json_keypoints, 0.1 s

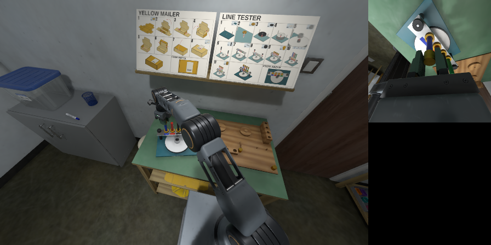R 506 415 198, -1 0 -100, 98 -22 -1, 24. Base. Camera 17 184 773, 65 15 -74, 22 -98 0
{"arm": {"points": [506.8, 415.6, 318.4, 484.2, 420.0, 198.5, 527.5, 410.2, 198.3]}, "base": [0.0, 0.0, 0.000]}

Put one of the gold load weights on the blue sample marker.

{"arm": {"points": [506.9, 415.8, 313.3, 485.7, 419.9, 193.4, 526.1, 410.6, 193.1]}}
